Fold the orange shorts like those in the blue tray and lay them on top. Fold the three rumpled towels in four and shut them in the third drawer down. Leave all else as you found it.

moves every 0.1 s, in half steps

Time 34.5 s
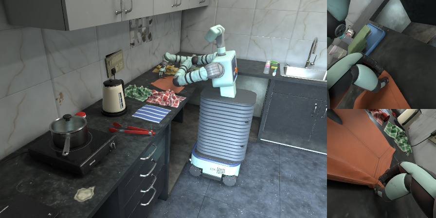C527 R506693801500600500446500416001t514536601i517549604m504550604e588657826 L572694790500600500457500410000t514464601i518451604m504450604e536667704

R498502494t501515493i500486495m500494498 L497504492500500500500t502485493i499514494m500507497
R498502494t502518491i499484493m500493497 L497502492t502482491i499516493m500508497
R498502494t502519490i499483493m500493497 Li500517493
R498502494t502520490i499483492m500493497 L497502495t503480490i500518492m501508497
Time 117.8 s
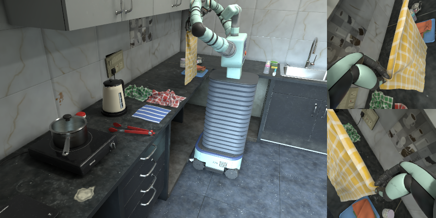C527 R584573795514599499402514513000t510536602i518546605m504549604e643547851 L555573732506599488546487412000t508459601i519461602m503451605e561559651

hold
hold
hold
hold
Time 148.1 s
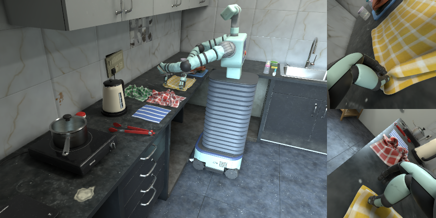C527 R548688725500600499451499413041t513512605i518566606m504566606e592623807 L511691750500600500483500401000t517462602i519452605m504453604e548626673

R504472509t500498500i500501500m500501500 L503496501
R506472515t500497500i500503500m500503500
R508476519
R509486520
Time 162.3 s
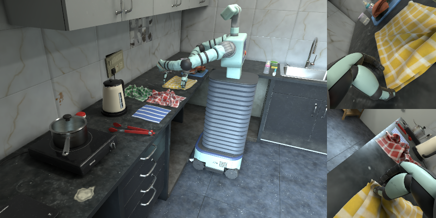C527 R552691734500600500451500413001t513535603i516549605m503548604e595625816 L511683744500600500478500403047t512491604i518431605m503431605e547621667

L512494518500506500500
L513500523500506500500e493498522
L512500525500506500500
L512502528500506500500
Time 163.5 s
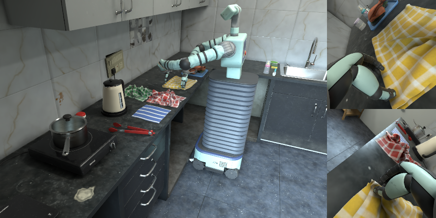C527 R552691734500600500451500413001t513535603i516549605m503548604e595625816 L514686752500600500470500405047t513491604i518431605m503431605e547623674

L502514489t500499500
L500514490t500495500i500503500m500502500
L500514490t500499500i500501500m501500500
L503506493m500501500
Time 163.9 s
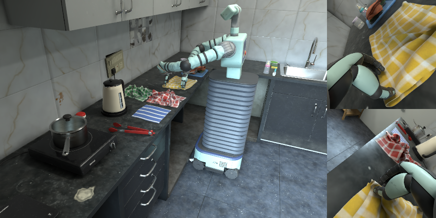C527 R552691734500600500451500413001t513535603i516549605m503548604e595625816 L514690749500600500470500405043t513488604i518433605m503432605e547625673

hold
hold
hold
L504502502
L504512502
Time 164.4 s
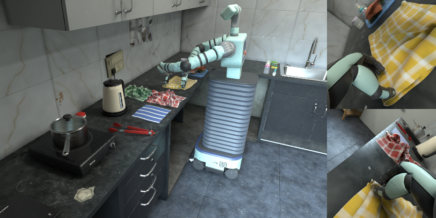C527 R552691734500600500451500413001t513535603i516549605m503548604e595625816 L514690749500600500470500405043t513489604i518432605m503432605e548625673

L503518501
L503518501
L504516502
L503514501
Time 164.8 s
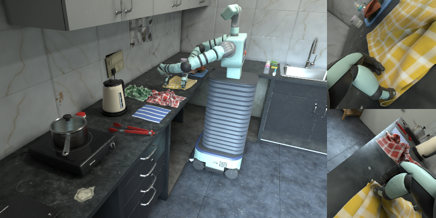C527 R552691734500600500451500413001t513535603i516549605m503548604e595625816 L514693749500600500470500404044t513490604i518433605m503433605e548627674

L502510499
L502508499m501499501
L502506499i500499501m501498501
Lt500498501
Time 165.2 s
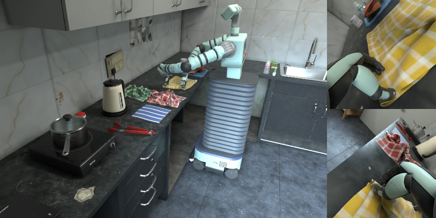C527 R552691734500600500451500413001t513535603i516549605m503548604e595625816 L514693749500600500470500404044t513490604i518433605m504433605e548627674

hold
L504504499
R501498502 Lm500498500
L502504499
Lt500498500
hold
L503504501t500497499i500502499m500501500
L504504502t501490498i500507499m500504499
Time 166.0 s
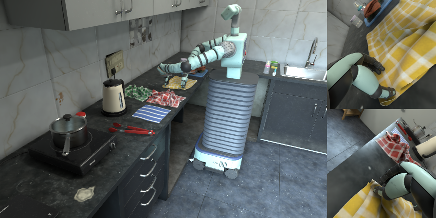C527 R552691734500600500451500413001t513535603i516549605m503548604e595625816 L514693749500600500470500405044t513489605i518432606m504432605e548627674

Lt501480496i500513498m500507499
L502504503t502472493i500518496m500510498
L503504505t502477493i499516496m500510498
Lt501490497i500509498m500507499
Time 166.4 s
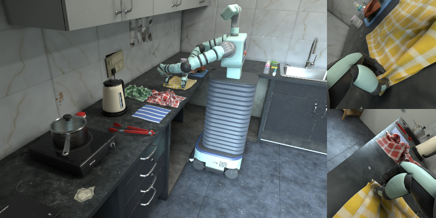C527 R552691734500600500451500413001t513535603i516549605m503548604e595625816 L514694750500600500470500405008t514466600i518447603m504442603e548628675

L504500502t500498501i500504500
L504502502t500506503i500498501m500499501
L504504502t499513504i500494502m500497502
L504504502t499514503i500492502m499496502
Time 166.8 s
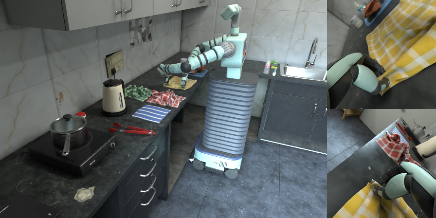C527 R552691734500600500451500413001t513535603i516549605m503548604e595625816 L515694750500600501470500405010t513469602i517448603m504444603e548628675

L504504502t499513503m499497502
L504506502t500512503i500493502m499498502
L504506502t500503502i500497501m500498501
L504506502t501496500i500502500m500501500
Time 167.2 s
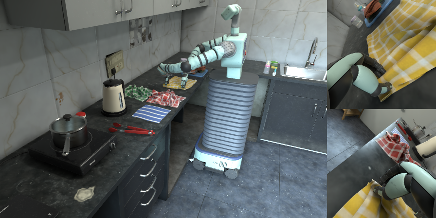C527 R552691734500600500451500413001t513535603i516549605m503548604e595625816 L515693751500600500470500405022t513477604i517443605m503442605e548628675

L504508502t501487497i500508498m500504499
L502506503t502480493i500513496m500506498
L502504503t503476490i500515495m501508497
L505502504
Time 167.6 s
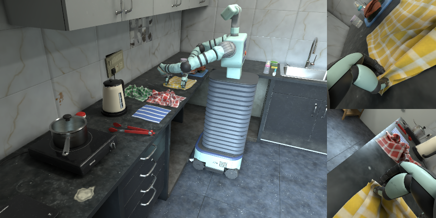C527 R552691734500600500451500413001t513535603i516549605m503548604e595625816 L515694752500600500470500405002t513464601i518451603m503447603e548628676

L505502504t503483492i499511496m500506499
L505502504
L505504504t503482491i499513495m500506499
hold
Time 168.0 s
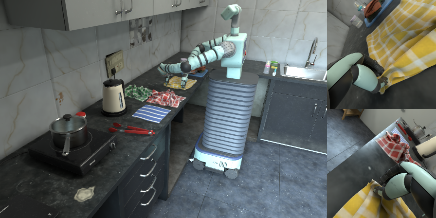C527 R552691734500600500451500413001t513535603i516549605m503548604e595625816 L515694752500600500470500405000t512463601i517451603m503450603e548628676

L503504505t503481491i500514495m500506498
Li500515494
L505506504t503480490i499515494m500506498
L505506504t503479490i498515494
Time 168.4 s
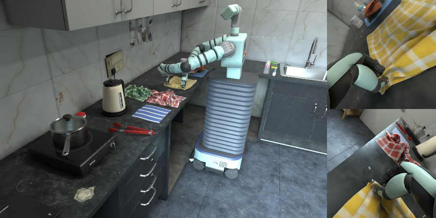C527 R552691734500600500451500413001t513535603i516549605m503548604e595625816 L515694753500600501470501404000t514464601i519452604m503451603e548628677

hold
L502506503i500516493m501506497
L502506503t504479489i500517493m501507497
Lt503478489
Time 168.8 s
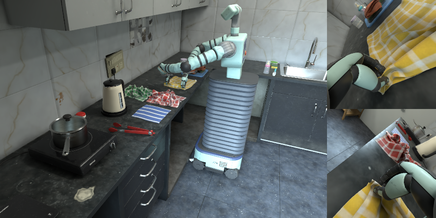C527 R552691734500600500451500413001t513535603i516549605m503548604e595625816 L515693753500600501470501404000t514463602i520452604m504451604e548628677

hold
L503504501
Lt504478488i499518492m500508497
hold
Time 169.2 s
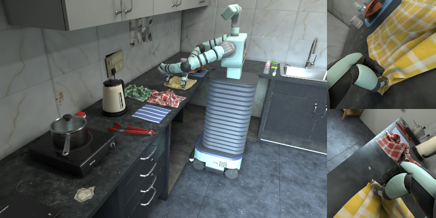C527 R552691734500600500451500413001t513535603i516549605m503548604e595625816 L516693754500600501470501405000t513463602i519451604m504451604e548628677

hold
Lt502477488i494516493
Li493515493
hold
R502492503 L503500501m499509496
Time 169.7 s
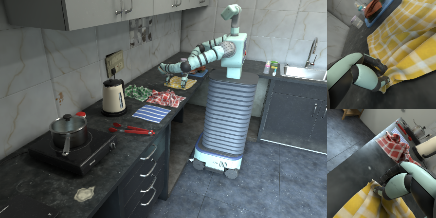C527 R552691734500600500451500413001t513535603i516549605m503548604e595625816 L516693754500600501470501404000t515464602i525454604m504451604e548628677

R503482505 L505488504
R504472507 L507476507t502476487
R508468509 L507468510t502476487
R511468512 L509466513
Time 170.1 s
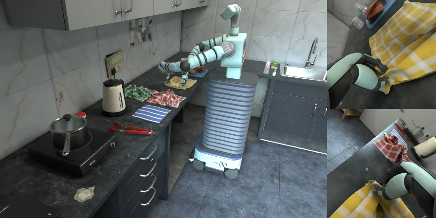C527 R553687735500600500451500413001t513535603i516549605m503548604e595622819 L516689755500600500470500404000t514464602i525454604m503451605e547626676

R512466514 L510466515
R513466515 L510464518m501510496
R512466518 L512464521t503475487
R513466523 L512466525
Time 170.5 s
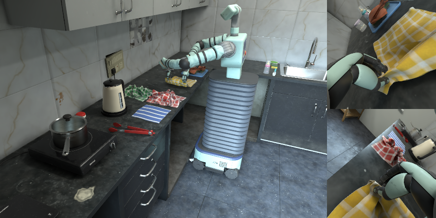C527 R555680738500600500451500413001t513535603i516549605m503548604e595617824 L518682759500600500470500404000t513464603i524455604m503451605e546622677

R515468526498500501500 L515466529
R519470528497500502500 L517468532497500499500i492514493
R520470530494500502500 L519468535496500501500m501510495
R521474534491500501500 L520472537495498503500i492514494
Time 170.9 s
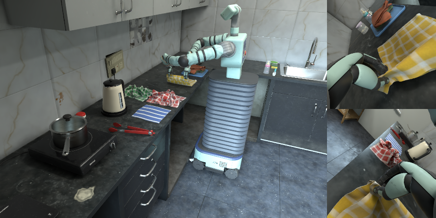C527 R558673744498600497451496413001t513535603i516549605m503548604e598614832 L521676766500600498470498405000t513464603i524455604m503451605e544618681

R523478538491500504500 L520476540495498503500t503474486
R523482538491500504500 L521478541497498502500
R524484539489500502500 L522482543497498502500i492514493
R524490539491500504500 L523486545497498502500e496484544
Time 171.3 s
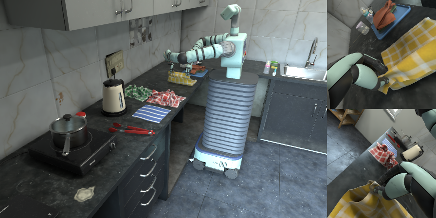C527 R563669753495599489451488414001t513535603i516549605m503548604e606613843 L525672775498600495472494404000t513464603i523455604m503451605e543615688

R524494539492502503500 L521490546495500503500m501511495
R526498538491502501500 L520494544495498503500i495516492
R526502538489500502500 L522498543497498502500
R524508539491500504500 L522504543497498502500i497518491
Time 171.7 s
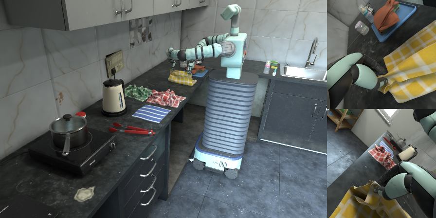C527 R568669761492598482450481415001t513535603i516549605m503548604e616615852 L530671785496600491473491404000t510463603i517453605m503452605e543613698

R525512536491500504500 L519510543497498502500
R524516532491500504500 L519512538497498502500
R521518531491500504500 L517514536495498503500
R521522527492500503500 L515518533
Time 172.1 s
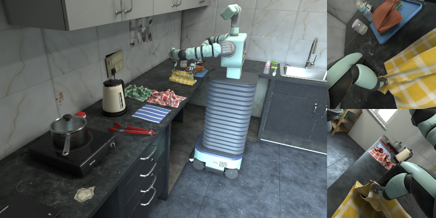C527 R572673770488596475451473417001t513535603i516549605m503548604e626616859 L534674794495599488475487404000t509463603i516453605m503452605e546614708

R518524524492500503500 L513522530497500502500
R517526522492500503500 L512524525495498503500
R518528519491500501500 L511524524
R516530513491500501500 L509526520497498502500
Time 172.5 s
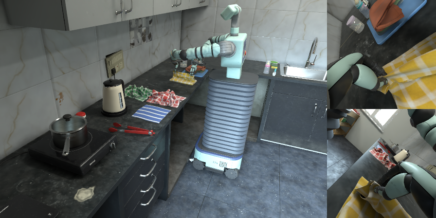C527 R575679775486594469451467419001t512536603i516549605m503548605e631616862 L538680800494599484476483404000t509463603i516453605m503452605e550616716

R512530511492502503500e511510502 L506526515
R511530509492502503500 L503526512498500504500
R512528507494500502500 L505526511498500504500
R509526503495498503500 L504524509497498502500
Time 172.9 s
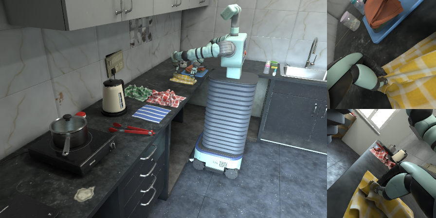C527 R577685779484592464451461422001t512536603i516549605m503548605e637623862 L539687803492598482476481405000t509463603i516453605m503452605e554620722

R508526502495500503500 L502522506497498502500
R509520499494500502500 L500516500
L499506498
hold
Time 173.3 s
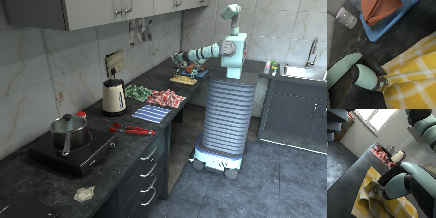C527 R578689780482590461452457423001t512536603i516549605m503548605e644632860 L540690805492598480477479405000t509463603i516453605m503452605e556622725

hold
hold
hold
R502500492503500498500 L494498485
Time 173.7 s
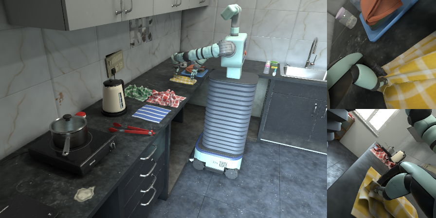C527 R578689780482590461452457423001t512536603i516549605m503548605e644632860 L540691805492598480477479405000t509463603i516453605m503452605e556622725

R499500488505500497500 L492496474503498501500
R495500486505498497500 L493496471504498499500
R495500489505498497500 L495498475504500499500
R497498492505500497500 L495498479503500498500e488498479
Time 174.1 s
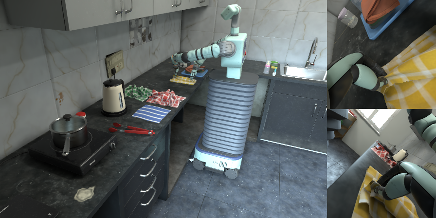C527 R577690778484592464451461422001t512536603i516549605m503548605e639628860 L539690800492598483478481404000t509463603i516453605m503452605e553622718

R499498496505500497500 L500496486503500498500i500518491m501510495e493496486
R499498496508500497500t503519491i501484493m500494497 L502496492504500499500t506482492i500514494m501508497
R502496496509500496500t501504498i501494498m500499499 L502496496503500498500t504496498i501504498m500503499
R503496498509500496500t500492501i501502500m500503501 L502498499503500498500t503509501i500495500m500497500
